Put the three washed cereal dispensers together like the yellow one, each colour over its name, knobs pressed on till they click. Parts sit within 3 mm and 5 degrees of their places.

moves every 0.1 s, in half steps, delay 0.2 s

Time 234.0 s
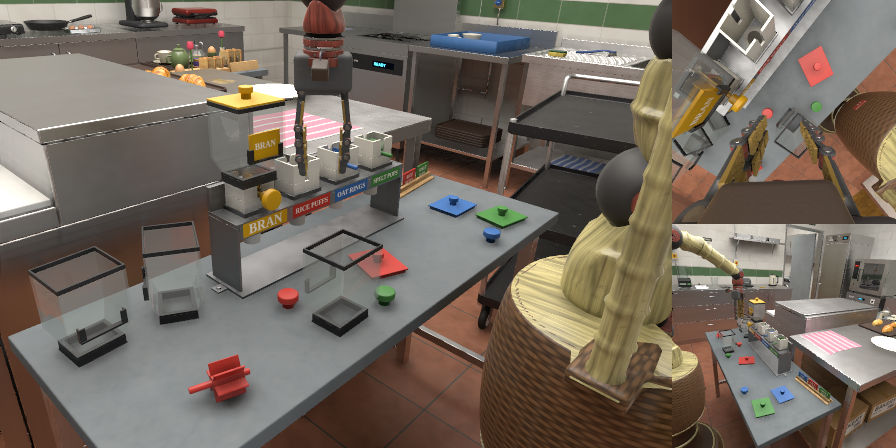C526 R493574458501600501600499493053e585465430

R461538405499540501500
R459552409499540501500
R456560414499542501500
R458564416499542501500
R455566416499540501500
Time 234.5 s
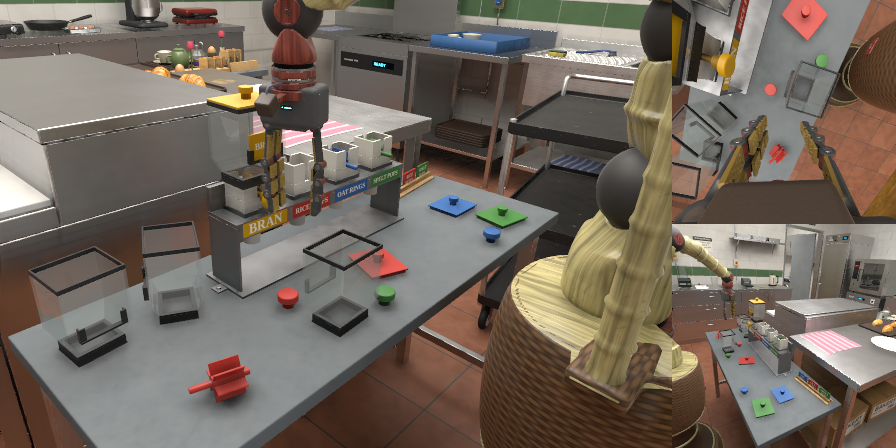C526 R482585434501600501591500458053e575468425

R456566414500540503500
R456566414500542503500
R456566414500542503500
R456566417499540501500
R462560426499536501500
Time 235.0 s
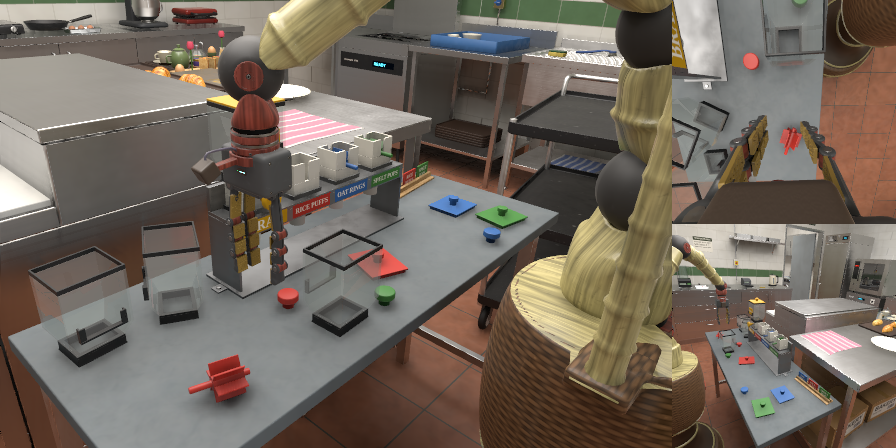C526 R471602412501600501570500429053e559476418

R467552437499532501500
R475536454499524504500
R485522470499514504500
R495508486499506501500
hold
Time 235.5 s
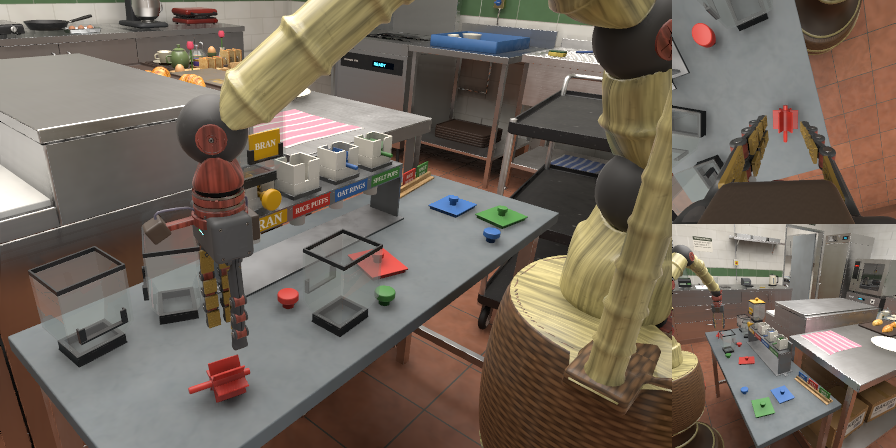C526 R463614398500600501551500414053e548484412

hold
hold
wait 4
R500500500
R500506500501502501500
R500516500
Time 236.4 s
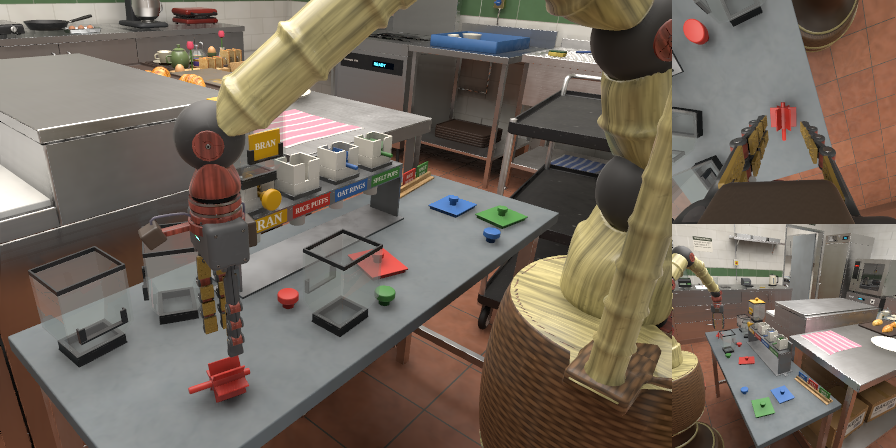C526 R462614397500600500550500413053e547485411

R501524499
R500532500
R500536500
R503534500
R506530500
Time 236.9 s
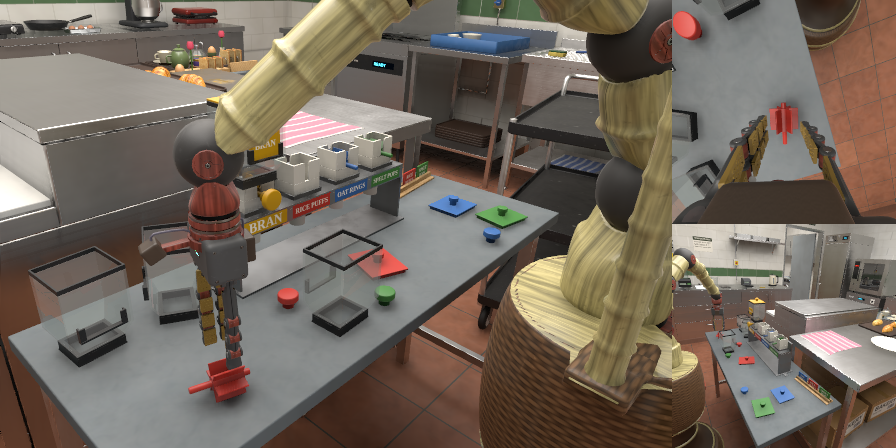C526 R461622397500600501549501413053e544488411

R503518500
R503510500
R503502500
hold
hold
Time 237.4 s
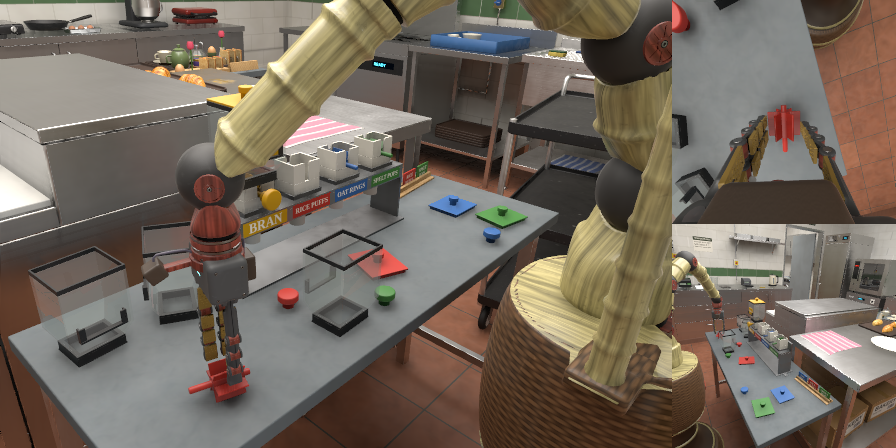C526 R462627397500600501549501413053e542491410

R501496501499500501473
hold
hold
R501496499
hold
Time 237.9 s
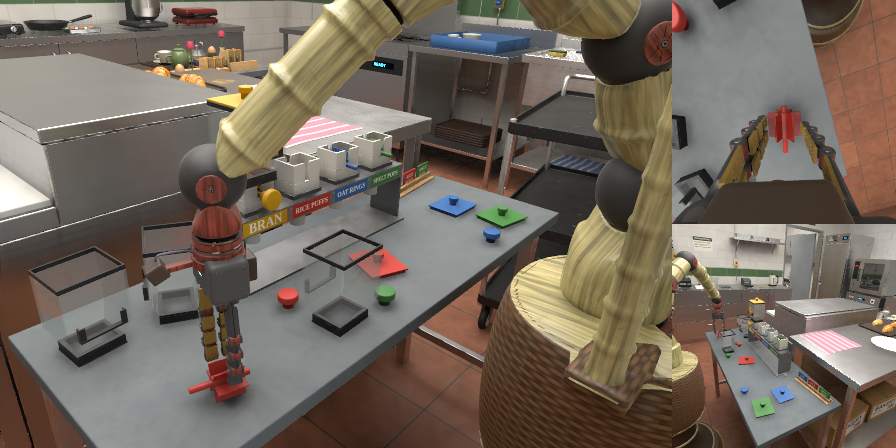C526 R462627398499600500549500413053e542491411

hold
hold
hold
hold
hold
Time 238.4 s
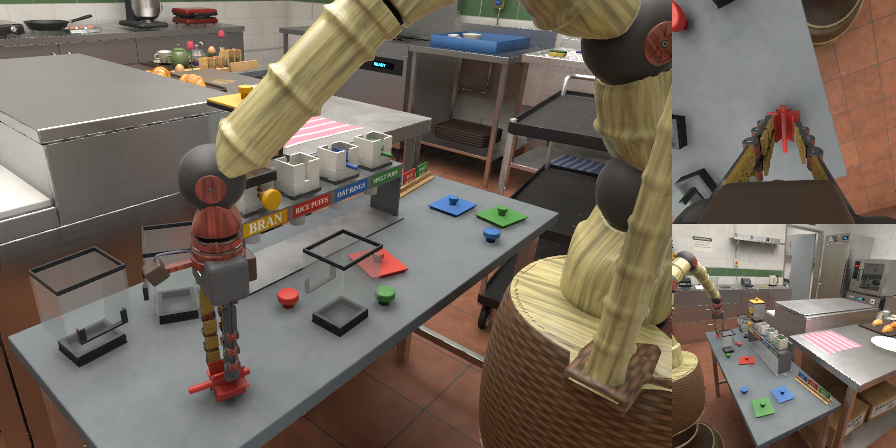C526 R461627397499600500549500413031e542491411

R503496500500500500495
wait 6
R504488501
R506478503500498500500
R510460513500492500500
R518444524500486500500
R528428540500476500500
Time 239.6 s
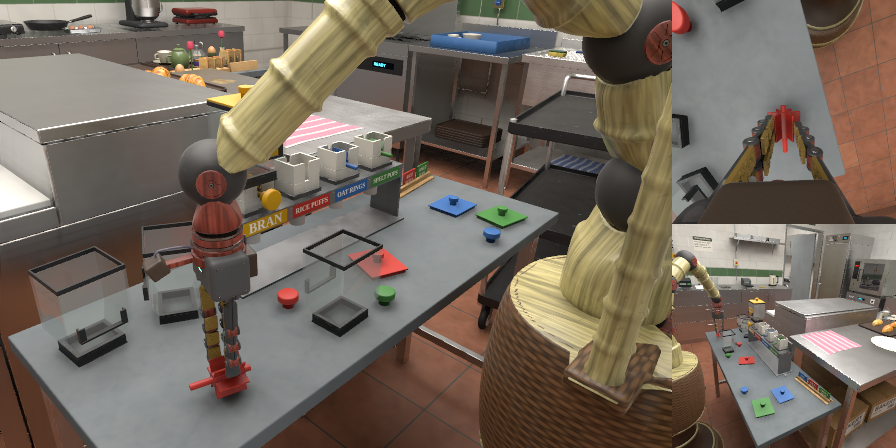C526 R462624398500600500551500414030e544489411

R536418552500468500500
R539414560500462500500
R541414563501462499500
R543414564501460499500
R541412566501460499500
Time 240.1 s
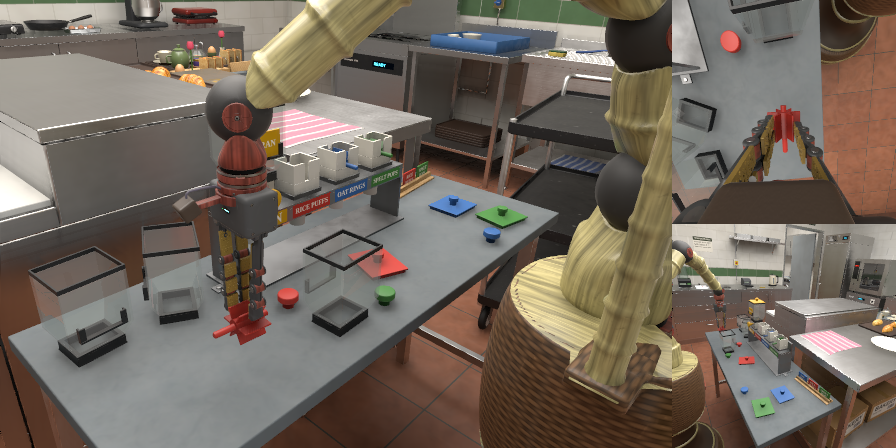C526 R470605411499600500572501431030e558477418

R541412566501460499500
R544414566501460499500
R543414564501460499500
R543412564500460497500
R541412566500458497500
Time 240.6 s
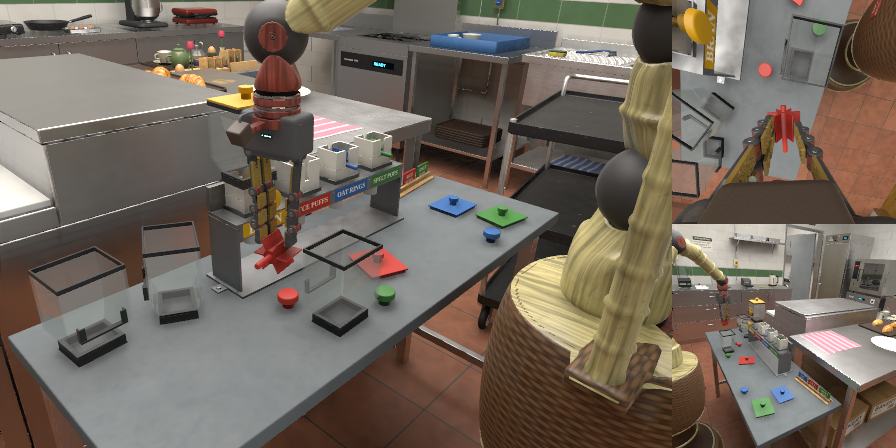C526 R481584427498600500591502460030e575468424

R541416569501458499500
R540424573501460499500
R538436577501460499500
R532454588501460499500
R528472598501460499500
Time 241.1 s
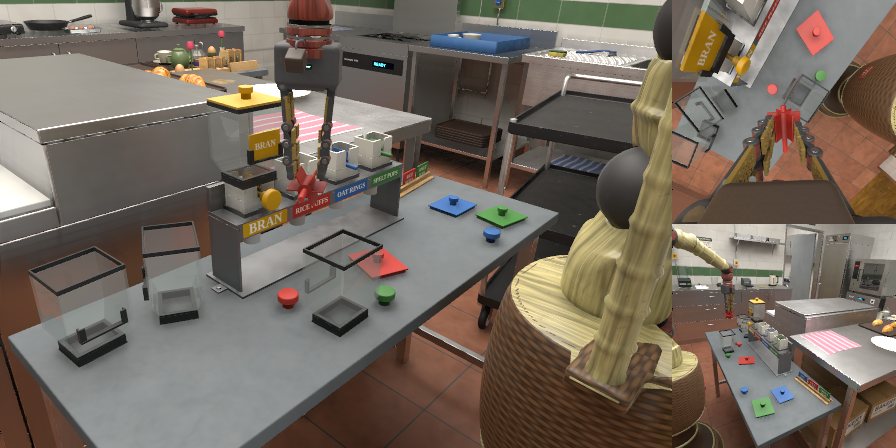C526 R491565445499600500600501494030e589463427

R525484606501460499500
R521492611500460500500
R519496612501460501500
R518500611503460500500
R508502606503460500500
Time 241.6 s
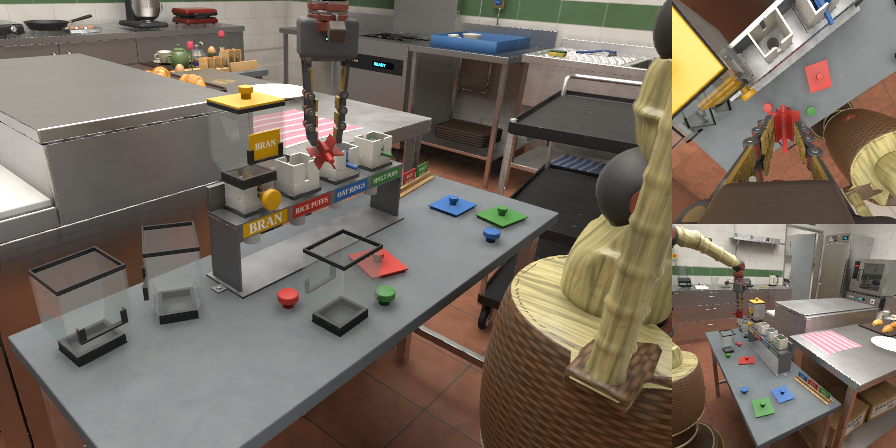C526 R496561471499600499596501528030e589463432

R490506602503460500500
R465514593503460500500
R446520583503460500500
R439520570501464501500
R442518558501468501500
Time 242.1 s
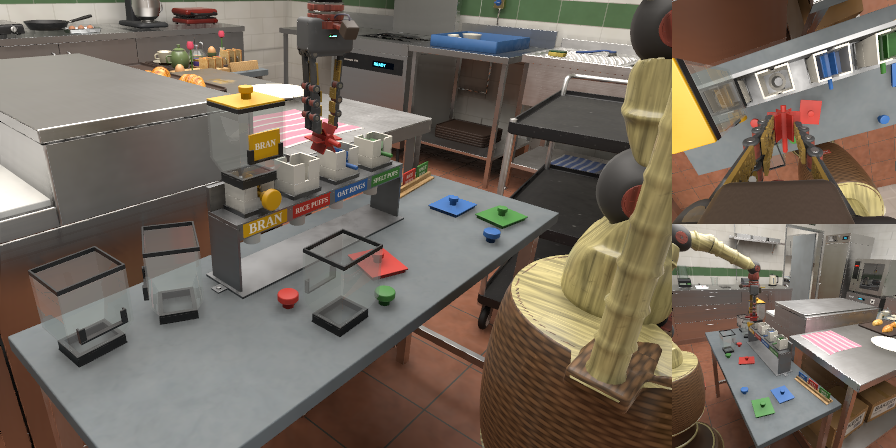C526 R491564495500600500580500560030e577467443

R457512542501478501500
R474506525501486501500
R489500511
R499498504501496501500
hold
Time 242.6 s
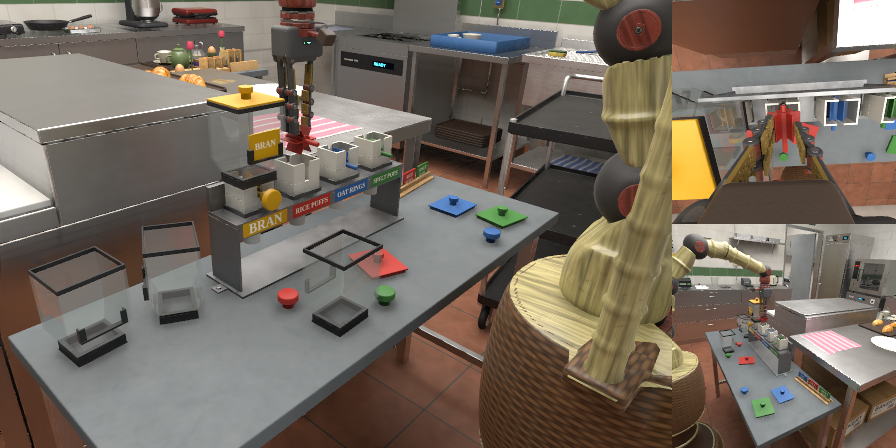C526 R481568505500600500568500573030e568473451

hold
R501496499
hold
hold
hold
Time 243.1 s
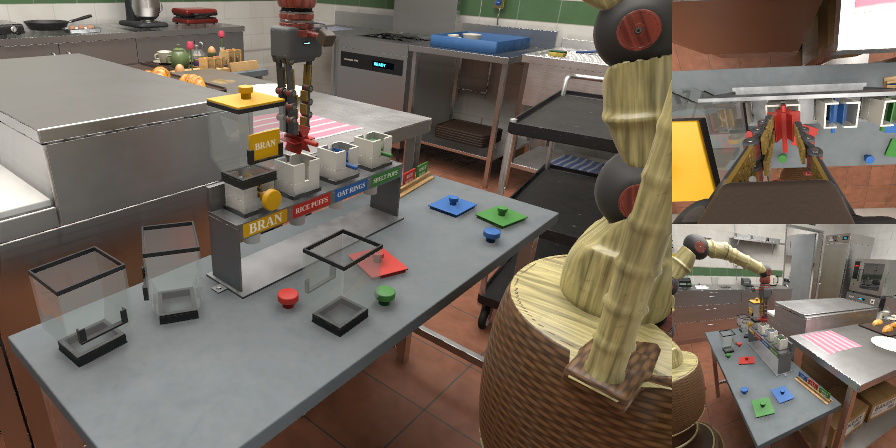C526 R481568505500600500568500573030e567473451

R501494499
hold
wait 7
R506498500
hold
hold
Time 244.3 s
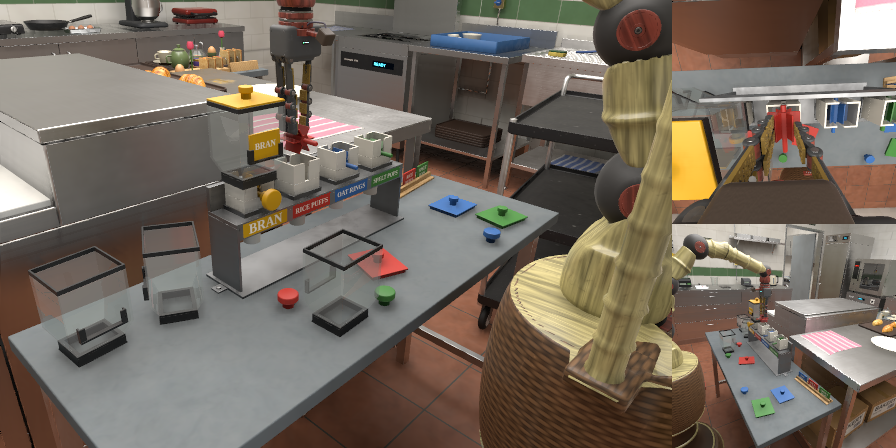C526 R481567505500600500568500573030e567473451

R503496500
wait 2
R503500500
R503504500
R504514499
R503520497499502499500
R503526497
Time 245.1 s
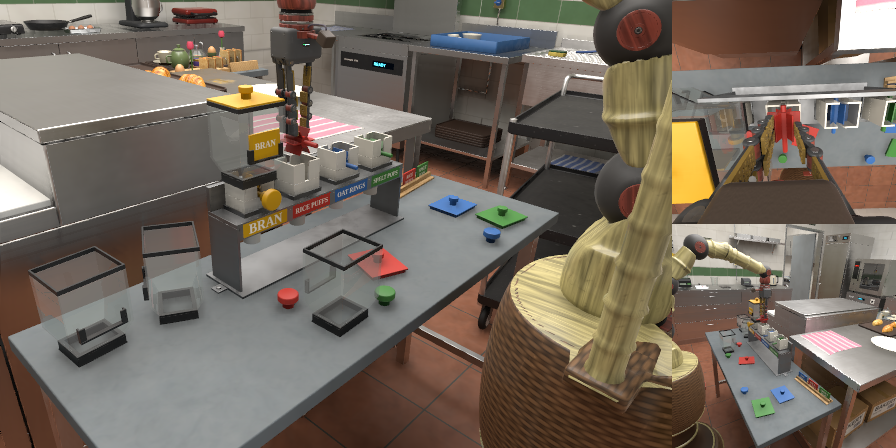C526 R481569505500600500568500573030e567473451

R501526499
R503528500
R504526499
R504526499
R504526499
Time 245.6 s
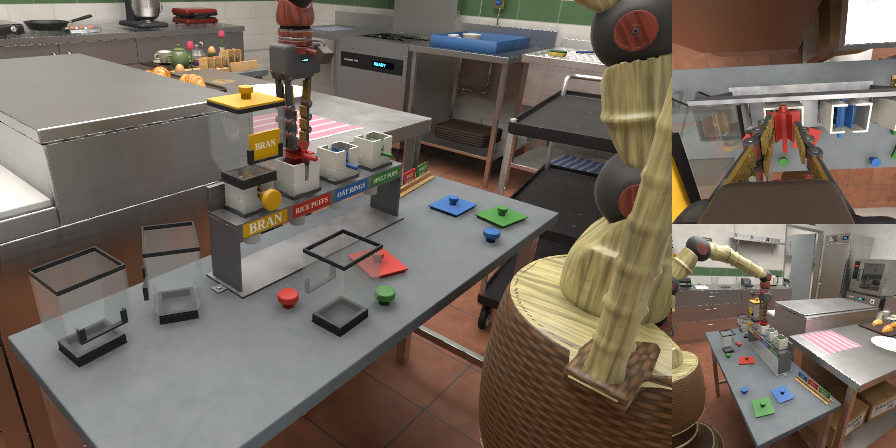C526 R481577505500600500569500573030e565475452

R504526499
R504526499
R503522500
R503518500
R503510500
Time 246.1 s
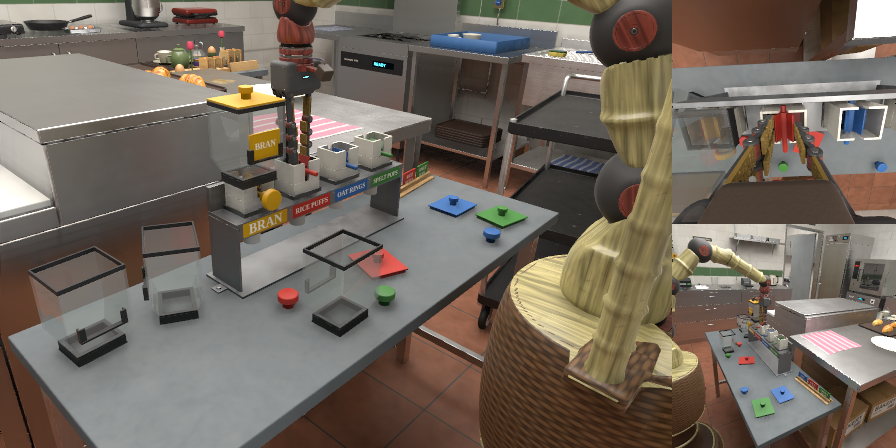C526 R481584505500600500569500573030e563477453

R503506500
hold
hold
hold
R503496500500500500510
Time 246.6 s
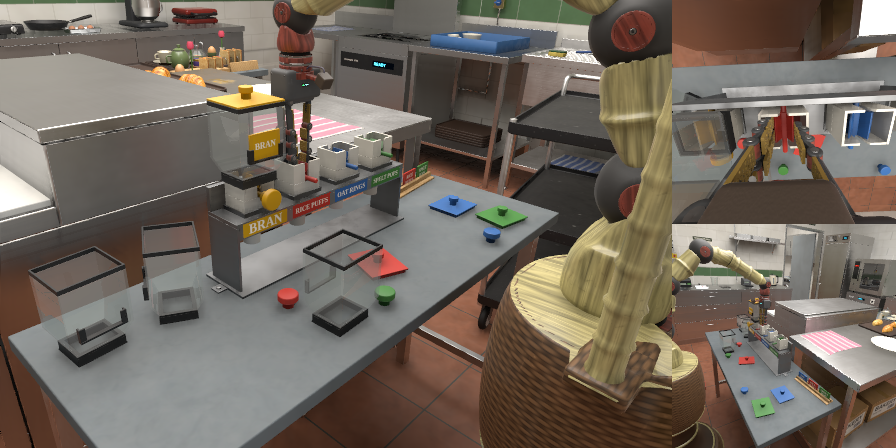C526 R481586505500600500569500573030e563477454

R503496500500500500505
hold
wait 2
R504490499
R504484499
R503476500
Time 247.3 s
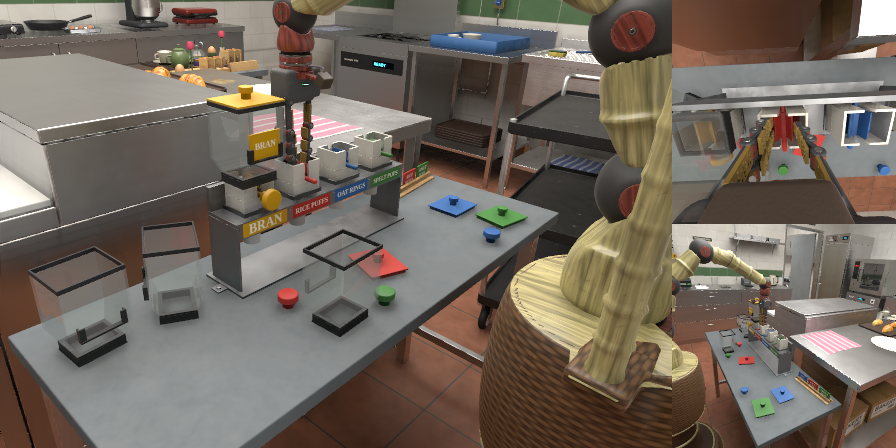C526 R481586505501600500569500573035e563477453

R503472500
R503472500
R503478500
hold
R503494500
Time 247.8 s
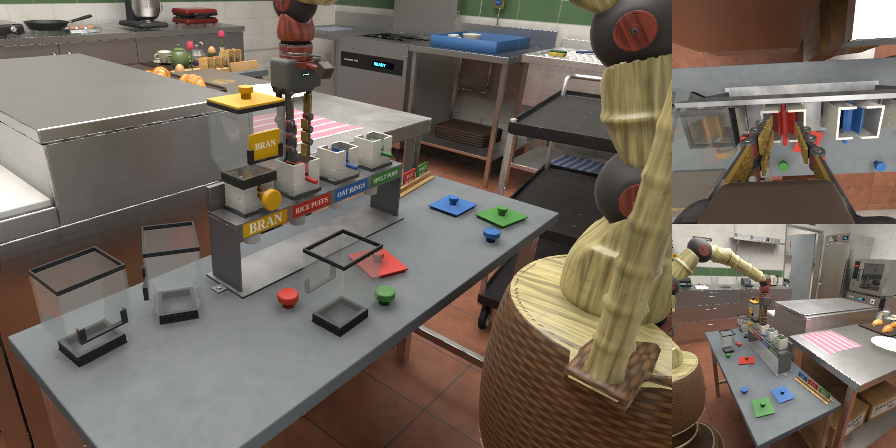C526 R481581505500600500569500573035e564476453

hold
hold
R503496500
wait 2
R511494492500502500500
R523492481500506500500
R543488464501514501500
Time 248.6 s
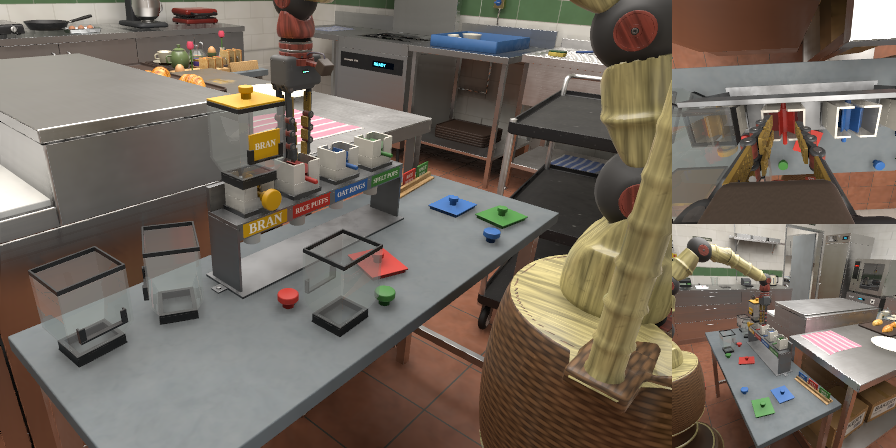C526 R481580505500600500569500573035e565476452

R560484447501520501500
R576480432500526500500
R585478424499528499500
R580478422499530499500
R568480421499532499540
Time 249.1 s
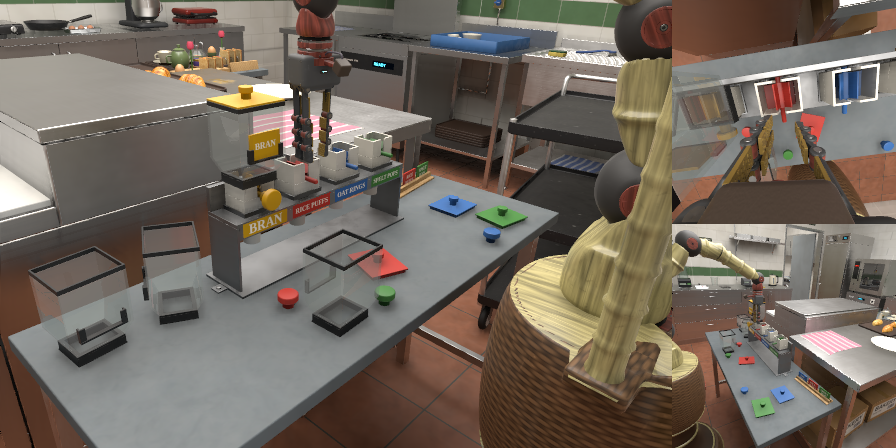C526 R494578493500600500579500561035e580468442

R540484417499532499540
R508488417499530499540
R467492415499530499540
R439496414499530499540
R422496414499532499540
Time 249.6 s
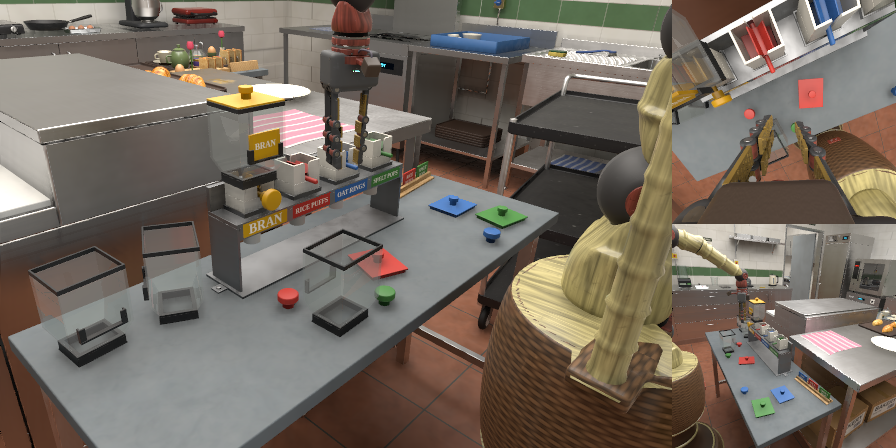C526 R504574472500600501592500538036e590464432

R419498414499530501540
R419498417499530501540
R416502422499530501540
R409510432499532501537
R402518445499530501500
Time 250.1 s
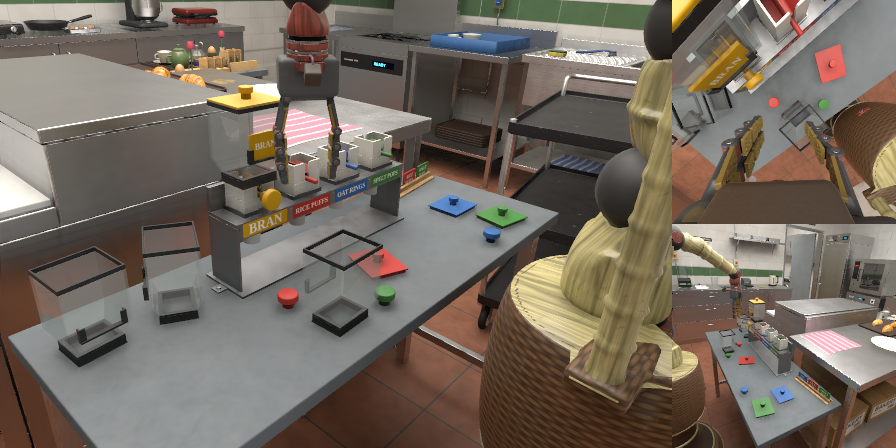C526 R484574451501600501599499513076e577467430

R396524456500530503500
R392528463500530503500
R392530466500532503500
R390530467500530503500
R390530470500530503500
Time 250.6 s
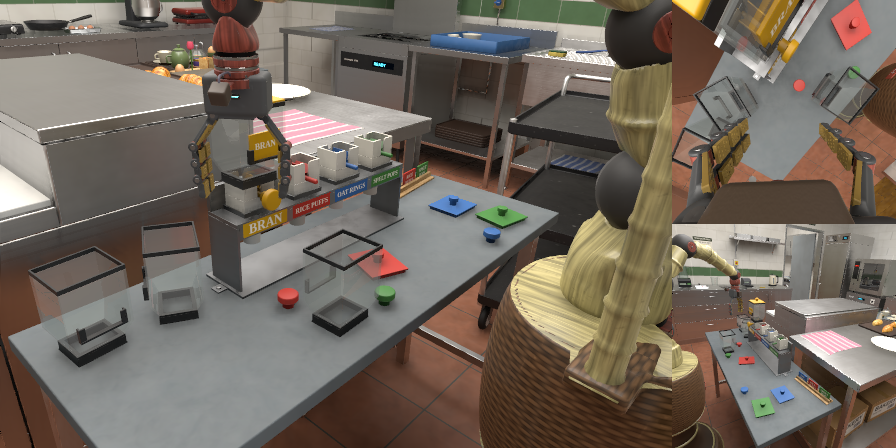C526 R459580438501600501599499486109e554477428

R392532468500530503500
R390532470499530504500
R390532467499530504500
R393530467500530503500
R396530470500530503500
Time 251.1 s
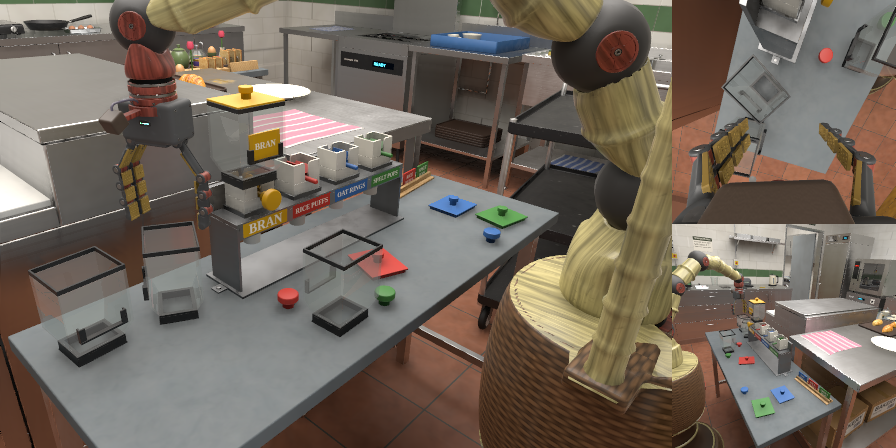C526 R431588430501600500592499460109e530496425

R404528473500526503500
R417524477500522503500
R441516482500518503500
R462510489500512503500
R482502495500506503500
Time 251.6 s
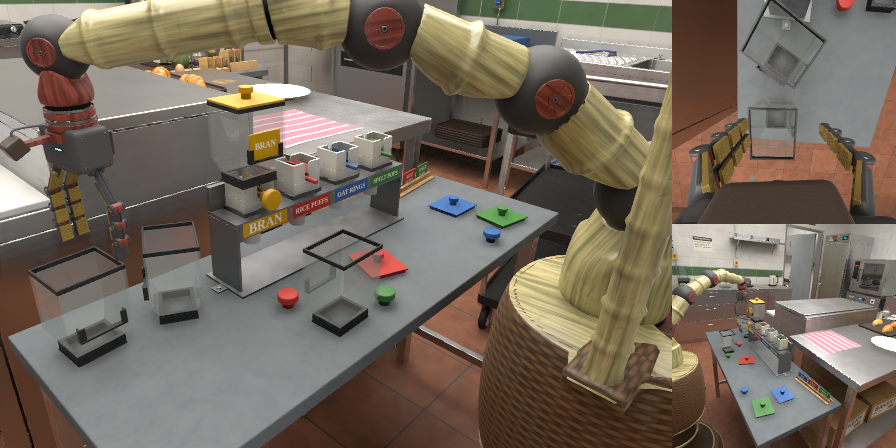C526 R406596423501600500580499440109e510523422

hold
hold
hold
R506498500
hold
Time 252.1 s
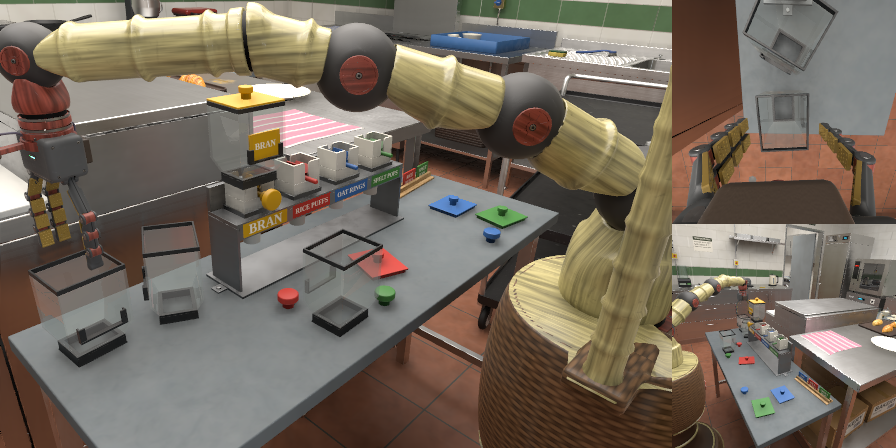C526 R402597422500600500578500437109e508528422

hold
R508498500
hold
hold
hold
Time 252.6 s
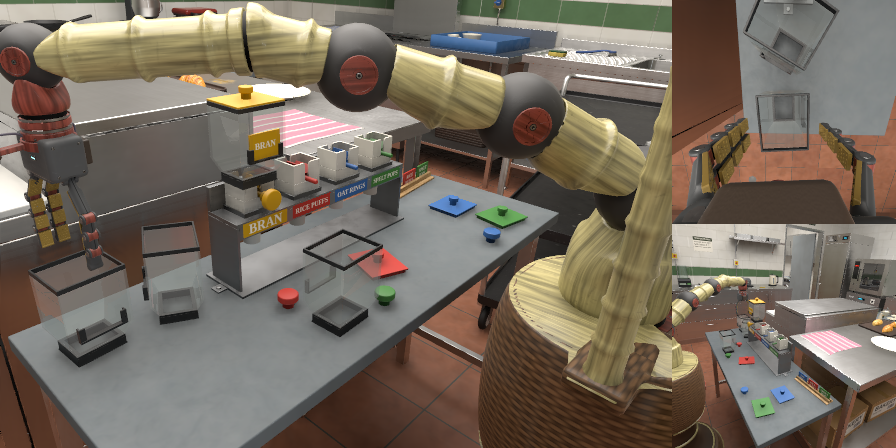C526 R402597422500600500578500437109e508527422

hold
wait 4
R508494500
hold
hold
hold
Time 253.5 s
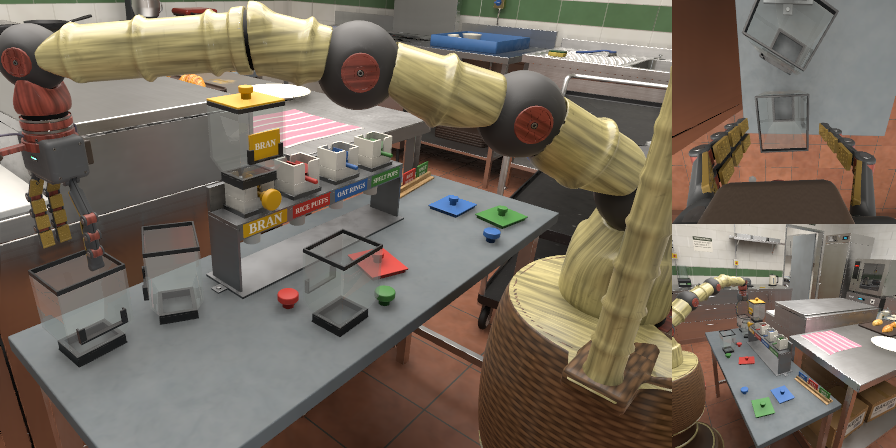C526 R402597422500600500578500437109e508527422

R504500499
R504508499
R506520500
R506528500
R504532501
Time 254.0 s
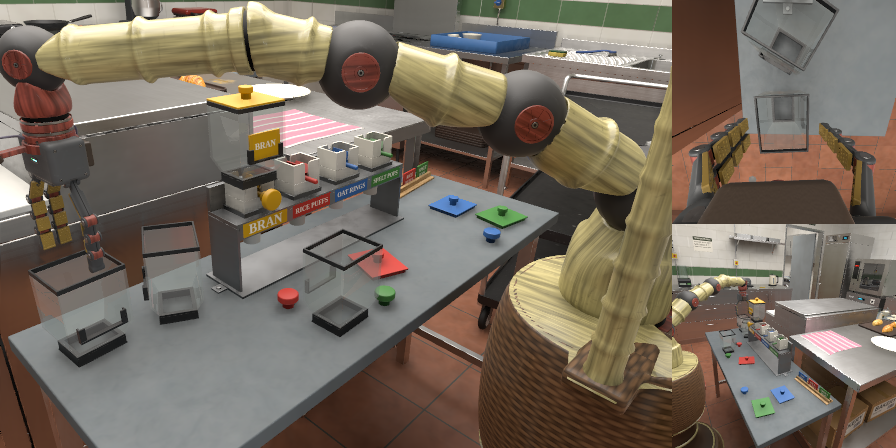C526 R402599422500600500578500437109e508528422

R506530500
R506524500
R506512500
R506502500
R506498500
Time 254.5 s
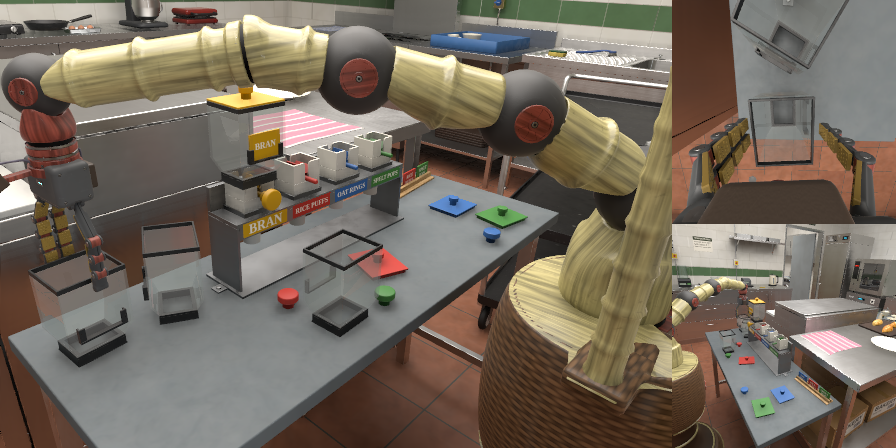C526 R402607422500600500578500437109e508529422

hold
R504496499500500500478
hold
R506496500
hold
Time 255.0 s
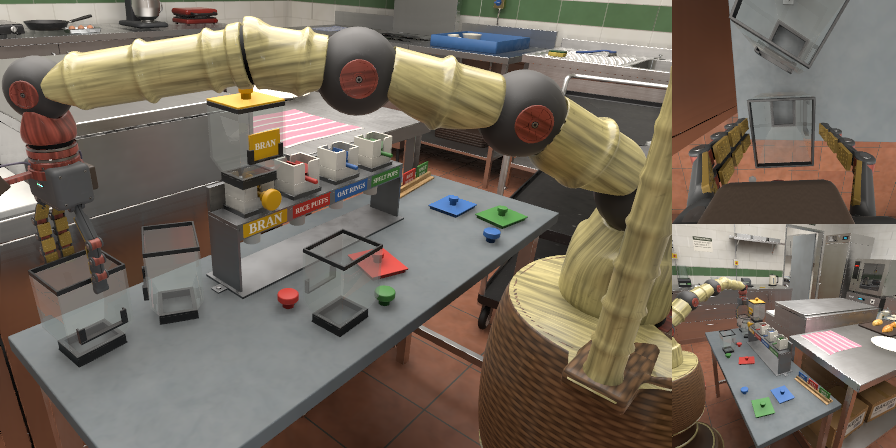C526 R402607422500600500578500437108e508530422

hold
hold
hold
hold
hold
